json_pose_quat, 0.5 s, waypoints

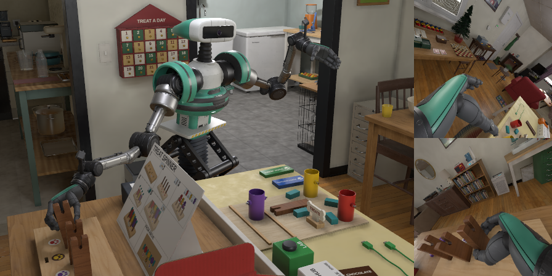R 264 -922 913, 77 -46 -45, -56 -82 -13, 38, tips 15 16 124, 24 69 126, 6 70 125, -10 42 56, -22 42 51. L 479 308 1234, 55 -75 -37, -77 -62 13, 96, tips 15 12 123, 21 -106 124, 4 -106 125, -13 -107 122, -28 -104 102. Base. Camera 1366 -1625 1592, -59 74 -32, 78 62 -1
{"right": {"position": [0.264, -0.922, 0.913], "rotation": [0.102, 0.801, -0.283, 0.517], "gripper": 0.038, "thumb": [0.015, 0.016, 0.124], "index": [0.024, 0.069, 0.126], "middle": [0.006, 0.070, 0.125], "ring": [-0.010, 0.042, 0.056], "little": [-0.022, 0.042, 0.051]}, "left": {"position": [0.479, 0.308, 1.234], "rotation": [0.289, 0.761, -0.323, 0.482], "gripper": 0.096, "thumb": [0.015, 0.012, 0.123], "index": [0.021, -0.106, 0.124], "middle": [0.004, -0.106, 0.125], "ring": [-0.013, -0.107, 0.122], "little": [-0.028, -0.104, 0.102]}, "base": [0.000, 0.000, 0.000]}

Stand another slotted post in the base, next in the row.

{"right": {"position": [0.267, -0.915, 0.902], "rotation": [0.145, 0.808, -0.257, 0.510], "gripper": 0.024, "thumb": [0.017, 0.041, 0.118], "index": [0.022, 0.055, 0.122], "middle": [0.006, 0.059, 0.121], "little": [-0.021, 0.041, 0.051]}, "left": {"position": [0.479, 0.309, 1.234], "rotation": [0.289, 0.762, -0.323, 0.482]}}
